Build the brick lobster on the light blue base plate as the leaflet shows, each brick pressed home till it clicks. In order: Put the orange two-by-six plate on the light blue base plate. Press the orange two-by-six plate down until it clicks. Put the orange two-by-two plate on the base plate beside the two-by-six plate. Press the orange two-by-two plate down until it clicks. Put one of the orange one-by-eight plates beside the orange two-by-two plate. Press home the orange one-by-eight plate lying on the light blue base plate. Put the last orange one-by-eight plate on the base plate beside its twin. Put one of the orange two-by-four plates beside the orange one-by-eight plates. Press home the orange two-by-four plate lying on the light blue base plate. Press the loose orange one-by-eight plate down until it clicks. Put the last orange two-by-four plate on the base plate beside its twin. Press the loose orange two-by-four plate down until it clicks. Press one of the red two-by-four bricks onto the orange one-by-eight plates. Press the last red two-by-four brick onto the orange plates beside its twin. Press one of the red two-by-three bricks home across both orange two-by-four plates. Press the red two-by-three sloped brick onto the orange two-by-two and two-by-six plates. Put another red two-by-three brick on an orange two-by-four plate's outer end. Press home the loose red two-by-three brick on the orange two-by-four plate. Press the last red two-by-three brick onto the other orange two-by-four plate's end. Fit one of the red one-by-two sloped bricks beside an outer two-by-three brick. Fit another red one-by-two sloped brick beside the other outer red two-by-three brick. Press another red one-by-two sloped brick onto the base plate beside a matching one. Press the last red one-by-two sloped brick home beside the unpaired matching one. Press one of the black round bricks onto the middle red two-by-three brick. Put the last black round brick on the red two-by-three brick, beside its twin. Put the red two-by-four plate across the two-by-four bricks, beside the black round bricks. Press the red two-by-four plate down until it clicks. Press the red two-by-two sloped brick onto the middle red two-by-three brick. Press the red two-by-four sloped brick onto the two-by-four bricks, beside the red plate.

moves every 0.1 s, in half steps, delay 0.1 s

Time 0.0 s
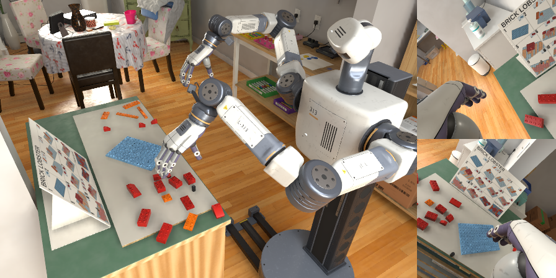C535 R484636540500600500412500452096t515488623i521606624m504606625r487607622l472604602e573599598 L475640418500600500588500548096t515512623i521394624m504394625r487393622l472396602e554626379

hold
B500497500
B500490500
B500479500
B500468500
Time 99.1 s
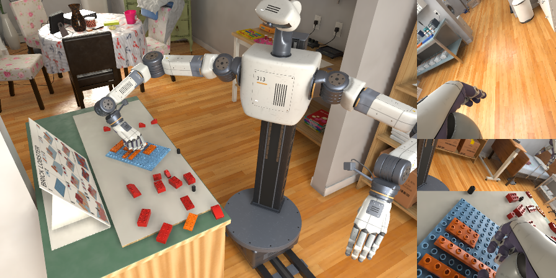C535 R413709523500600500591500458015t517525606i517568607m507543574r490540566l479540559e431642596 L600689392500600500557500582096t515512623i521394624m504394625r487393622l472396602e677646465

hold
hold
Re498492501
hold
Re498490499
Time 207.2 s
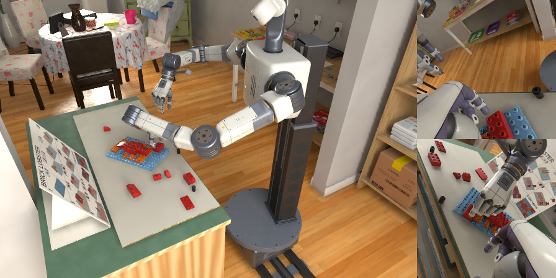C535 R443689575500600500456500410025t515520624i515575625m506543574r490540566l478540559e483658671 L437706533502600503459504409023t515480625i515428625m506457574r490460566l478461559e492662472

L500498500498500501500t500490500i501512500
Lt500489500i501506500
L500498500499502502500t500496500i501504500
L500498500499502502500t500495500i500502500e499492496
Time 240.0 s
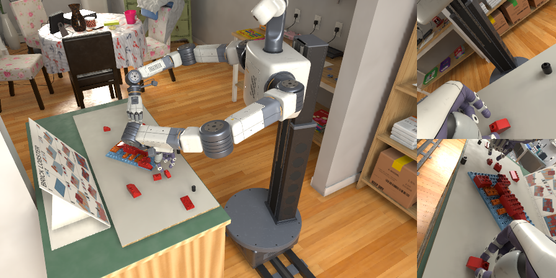C535 R409712581500600500515500401003t515532624i516557625m506543570r491540562l479539556e467651651 L451707491500600500419500442013t515473624i515433625m507457574r490460566l479461560e501643449

R500466500m500500497r500500497l500500498
R500474500
R500488500m500500497r499501497l500501498
hold
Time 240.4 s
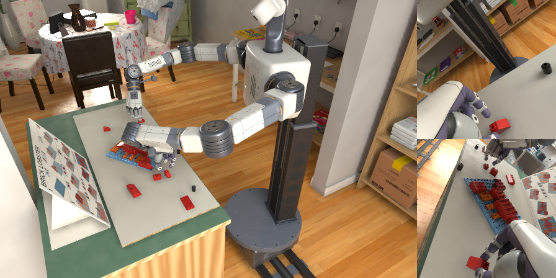C535 R409705581500600500515500401003t515532624i516557626m507544566r491540559l479540553e467648652 L451707491500600500419500442013t515473624i515433625m507457574r490460566l479461560e501643449

hold
R510490489499504498500t503519494m500501498r500501499l500501499 Lt500502500i500498500
R522478473499510498500
R540476448500522500500e507482517
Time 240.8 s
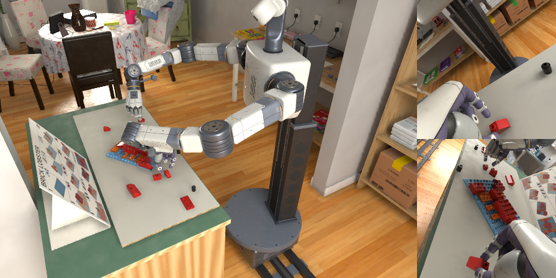C535 R410704580500600500514500401003t515533624i516557626m507544564r490541557l478541552e467648653 L451707491500600500419500442014t515474624i515433625m507457574r490460566l479461560e501643449

R557480427498532501500r500502499e507476519
R568486415498536501500
R573490408498538501500
R574496406498538501500
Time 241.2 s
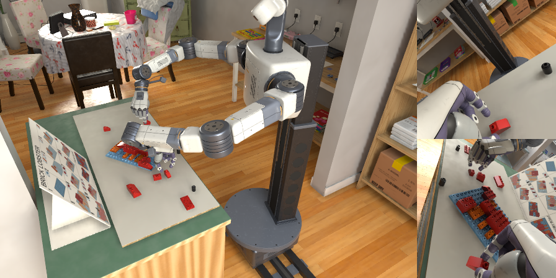C535 R420700566500600500493500400004t515533624i516557626m507545563r490543556l478542551e467644655 L451707491500600500419500442016t515475624i515431625m507457574r490460566l479461560e501643449

R574500406498536499500
R571502410498534499500
R566506416498532501500
R556510429498524501500
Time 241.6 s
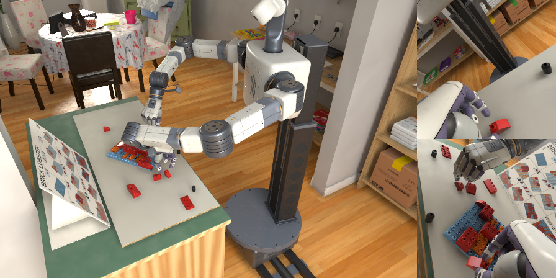C535 R438700543499600498465498406004t515533624i516557626m507545563r490543556l478542551e462642645 L451707491500600500419500442016t515475624i515431625m507457574r490460566l479461560e501643449

R543512445498516501500
R526516466
R514520484500504500500e495508483
R505514497
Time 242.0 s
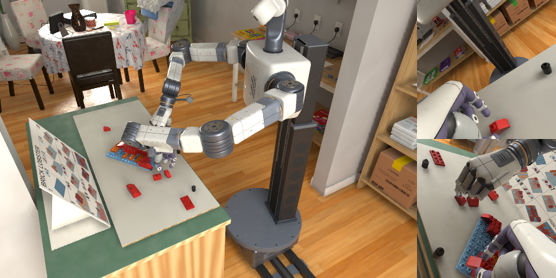C535 R445702533499600498456497410004t515533624i516558626m507545563r490543556l478542551e460644639 L451707490500600500419500442016t515475624i515431625m507457574r490460566l479461560e501643449

hold
R500502500
hold
hold
hold
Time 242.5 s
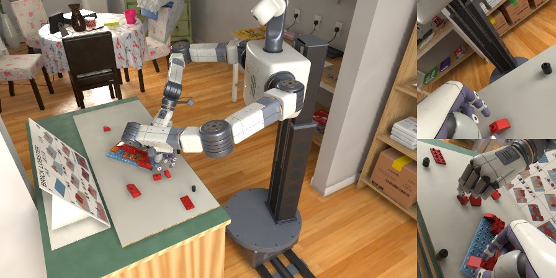C535 R446704533499600498455498411004t515533624i516558626m507545563r490543556l478542551e460645638 L451707491500600500419500442016t515475624i515431625m507457574r490460566l479461560e501643449

R498504501498496499500
R496510501497494497500
R497514503
R499516502
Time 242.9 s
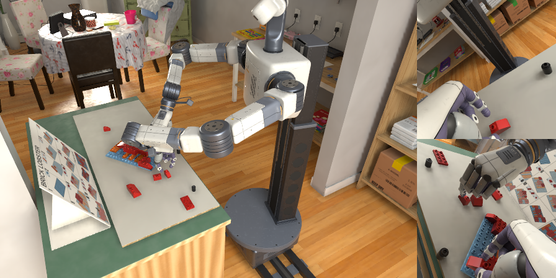C535 R446705533500600497457497410004t515533624i516558626m507545563r490543556l478542551e460645638 L451707491500600500419500442016t515475624i515431625m507457574r490460566l479461560e501643449

R500516500
R500514500
R498510501
R496506501
